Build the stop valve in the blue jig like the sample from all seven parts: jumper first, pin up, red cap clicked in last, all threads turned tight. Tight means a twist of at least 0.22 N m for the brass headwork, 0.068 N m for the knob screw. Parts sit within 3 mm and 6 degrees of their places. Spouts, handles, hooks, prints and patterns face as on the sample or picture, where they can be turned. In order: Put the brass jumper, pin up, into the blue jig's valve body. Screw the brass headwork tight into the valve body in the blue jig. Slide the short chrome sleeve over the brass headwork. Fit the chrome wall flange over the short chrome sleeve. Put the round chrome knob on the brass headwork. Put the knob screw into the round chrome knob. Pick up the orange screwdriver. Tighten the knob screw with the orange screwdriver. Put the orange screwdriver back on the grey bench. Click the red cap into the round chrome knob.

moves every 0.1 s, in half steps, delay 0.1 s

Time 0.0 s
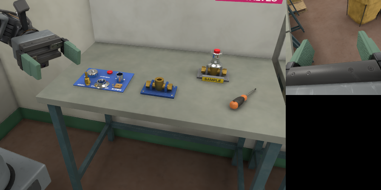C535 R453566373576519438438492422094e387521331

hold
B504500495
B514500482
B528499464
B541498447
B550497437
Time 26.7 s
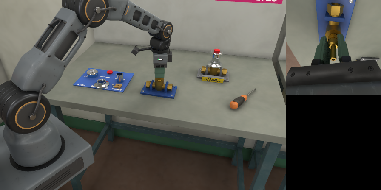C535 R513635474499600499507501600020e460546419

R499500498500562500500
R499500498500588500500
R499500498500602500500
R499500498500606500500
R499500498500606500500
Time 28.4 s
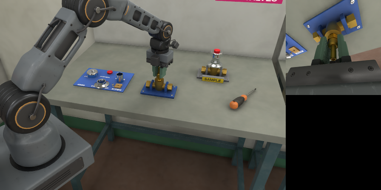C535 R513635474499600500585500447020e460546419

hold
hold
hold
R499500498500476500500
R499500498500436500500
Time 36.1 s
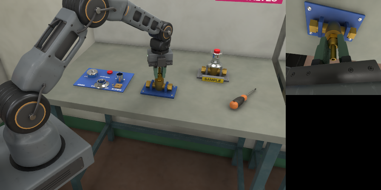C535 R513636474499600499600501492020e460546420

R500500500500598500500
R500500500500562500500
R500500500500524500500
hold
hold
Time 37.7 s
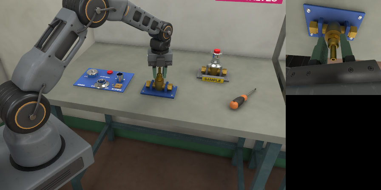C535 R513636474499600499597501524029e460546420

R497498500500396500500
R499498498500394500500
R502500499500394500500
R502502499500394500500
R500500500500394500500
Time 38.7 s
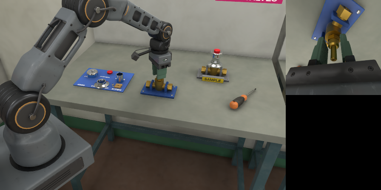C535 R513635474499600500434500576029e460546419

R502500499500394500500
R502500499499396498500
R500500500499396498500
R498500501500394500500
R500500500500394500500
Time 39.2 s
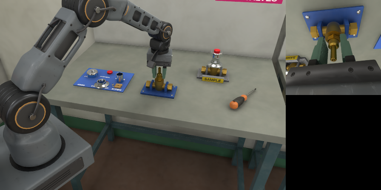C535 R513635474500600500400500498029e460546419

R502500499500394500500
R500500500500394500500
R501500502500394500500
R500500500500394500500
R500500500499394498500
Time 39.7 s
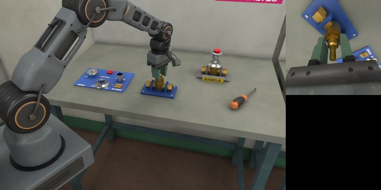C535 R513635474499600500446499416029e460546419

R500500500499396498500
R500500500500396500500
R500500500500394500500
R500500500500402500500
R500500500500438500500
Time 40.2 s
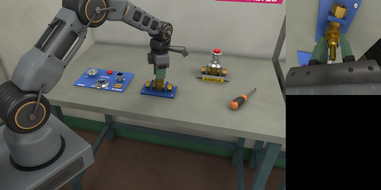C535 R513636474500600499538500408029e460546419

R500500500500476500500
hold
hold
R500500500500502500471
hold
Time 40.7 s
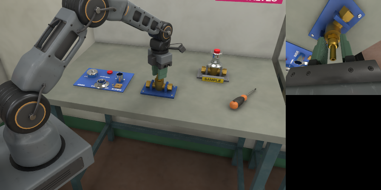C535 R513636474500600499555500416029e460546419

hold
hold
hold
hold
R500498500500506500500
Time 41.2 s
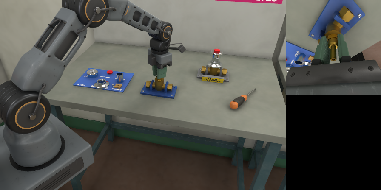C535 R513636474500600499554500416020e460546419

R500500500500542500500
R500500500500582500500
R502500499500602500500
R502500499500606500500
R502500499500606500500
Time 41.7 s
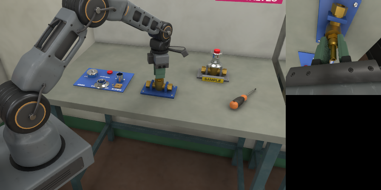C535 R513636474500600499498499400020e460546420

R500500497500606500500
R500500497500606500500
R500500497500606500500
R500500497500604500500
R500500497500606500500
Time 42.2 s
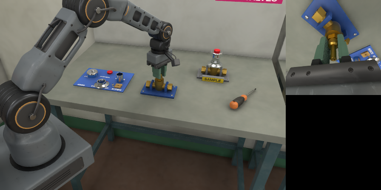C535 R513636474499600499411499454020e460546420

R500500497500606500500
R500500497500606500500
R498500497500606500500
R498500497500606500500
R498500497500606500500
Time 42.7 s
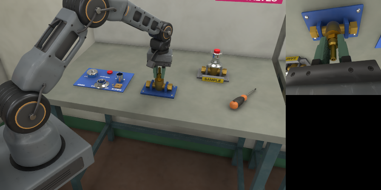C535 R513636474499600499408500539020e460546420

R498500497500606500500
R498500497500606500500
R498500497500600500500
R498500497500576500500
R499500498500552500500
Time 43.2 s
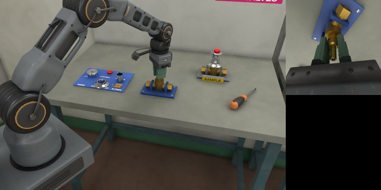C535 R513636474499600499481500598020e460546420

R499500498500538500500
R499500498500534500500
R497500500500534500500
R497500500500540500500
R497500500500564500500
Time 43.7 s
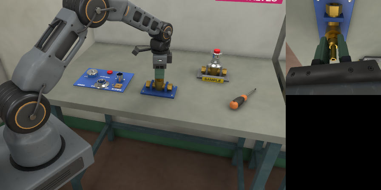C535 R513636474499600499512501599020e460546420

R497500500500590500500
R497500500500602500500
R497500500500600500500
R497500500500576500500
R497500500500552500500
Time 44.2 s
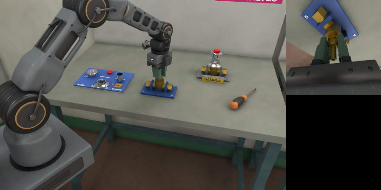C535 R513636474499600499583501555020e460546420

R498500501500538500500
R498500501500534500500
R498500501500534500500
R498500501500540500500
R498500501500564500500
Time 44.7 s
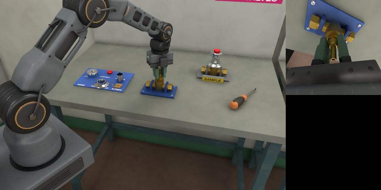C535 R513636474499600499596501527020e460546420

R500500500500590500500
R500500500500602500500
R500500500500598500500
R500500500500562500500
R500500500500524500500
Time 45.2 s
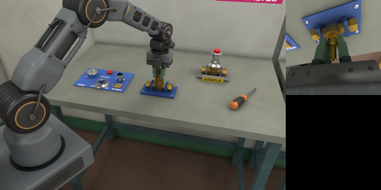C535 R513636474499600499587500451020e460547420

hold
hold
R500500500500500500510
R500500500500500500509
hold
hold
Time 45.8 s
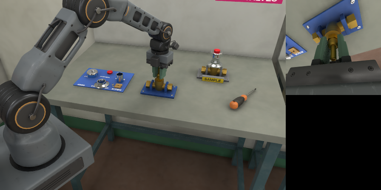C535 R513636474499600499585500447028e460546420

R500500500500492500500
R500498500500456500500
R500498500500418500500
R500500500500398500500
R500500500500394500500
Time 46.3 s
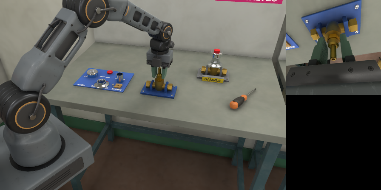C535 R513636474499600499599501485029e460546420

R500500500500394500500
R500500500500394500500
R500500500500394500500
R499500498500394500500
R499500498500396500500
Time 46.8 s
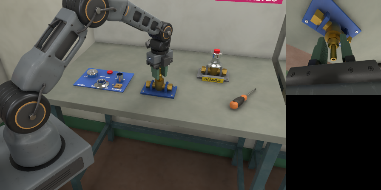C535 R513636474499600499561501580029e460546419

R500500500500394500500
R500500500500394500500
R500500500500394500500
R500500500500394500500
R500500500500394500500
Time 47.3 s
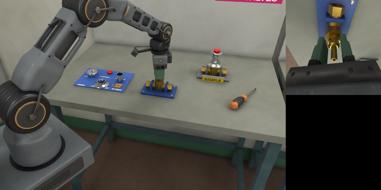C535 R513636474499600500478500597029e460546419

R500500500500394500500
R500500500500396500500
R502500499500394500500
R502500499499394498500
R500500500499394498500
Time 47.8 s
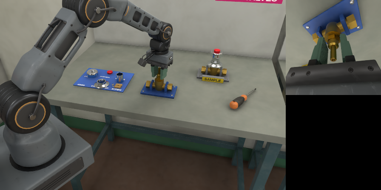C535 R513636473499600500407499536029e460546419

R498500501500394500500
R500500500500394500500
R502500499500394500500
R500500500500396500500
R500500500500394500500
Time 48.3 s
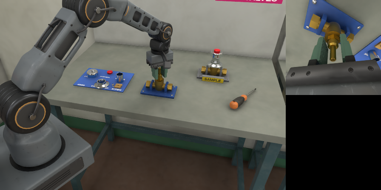C535 R513636473499600500418499443029e460546419

R500500500500394500500
R500500500500394500500
R501500502500394500500
R501498502500394500500
R500498500500394500500
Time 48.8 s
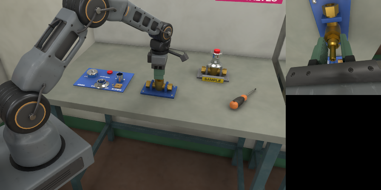C535 R513636474499600499501500400029e460547420

R500500500502402499500
R500500500502438499500
hold
hold
hold
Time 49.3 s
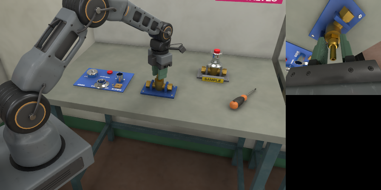C535 R513636474499600500555500416029e460546419

R500500500500500500471
hold
hold
hold
hold
hold
